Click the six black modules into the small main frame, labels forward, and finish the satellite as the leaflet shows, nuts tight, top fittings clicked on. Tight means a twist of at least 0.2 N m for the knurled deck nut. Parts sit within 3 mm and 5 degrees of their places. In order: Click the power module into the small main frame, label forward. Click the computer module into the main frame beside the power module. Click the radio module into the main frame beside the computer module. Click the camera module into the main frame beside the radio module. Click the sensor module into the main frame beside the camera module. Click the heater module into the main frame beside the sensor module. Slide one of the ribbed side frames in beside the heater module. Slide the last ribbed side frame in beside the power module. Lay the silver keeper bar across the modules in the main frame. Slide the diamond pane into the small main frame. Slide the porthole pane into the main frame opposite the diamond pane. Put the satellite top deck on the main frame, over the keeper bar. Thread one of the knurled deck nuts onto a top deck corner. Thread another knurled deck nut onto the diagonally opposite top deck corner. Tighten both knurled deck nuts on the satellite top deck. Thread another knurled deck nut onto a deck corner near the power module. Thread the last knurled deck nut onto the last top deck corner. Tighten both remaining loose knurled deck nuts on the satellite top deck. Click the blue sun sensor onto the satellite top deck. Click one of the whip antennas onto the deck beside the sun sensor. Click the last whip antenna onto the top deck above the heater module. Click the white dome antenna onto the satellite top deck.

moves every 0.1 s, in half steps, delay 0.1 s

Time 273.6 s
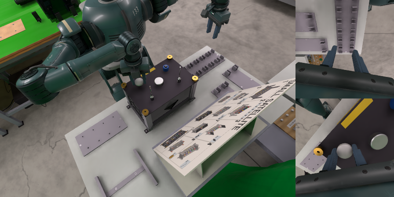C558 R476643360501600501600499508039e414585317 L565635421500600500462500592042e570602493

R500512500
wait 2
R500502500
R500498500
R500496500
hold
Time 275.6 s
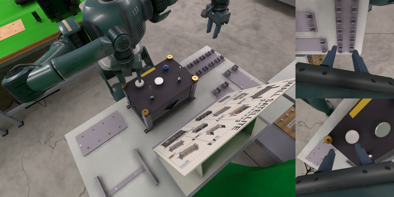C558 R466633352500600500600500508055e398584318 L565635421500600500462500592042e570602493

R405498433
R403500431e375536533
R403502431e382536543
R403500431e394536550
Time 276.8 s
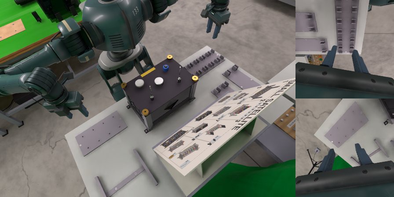C558 R419634317500600499600500508055e350602339 L565635421500600500462500592042e570602493

hold
hold
hold
hold
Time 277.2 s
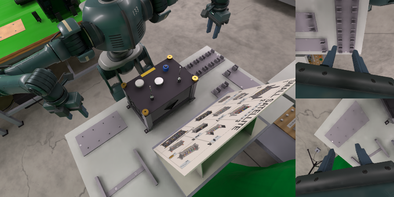C558 R419634317500600499600500508055e350602339 L565635421500600500462500592042e570602493

hold
hold
hold
hold
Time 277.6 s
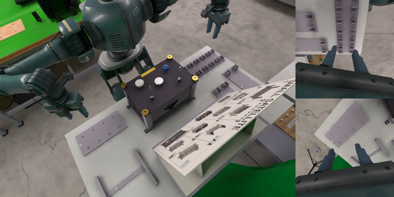C558 R419634317500600499600500508055e350602339 L565635421500600500462500592042e570602493

done
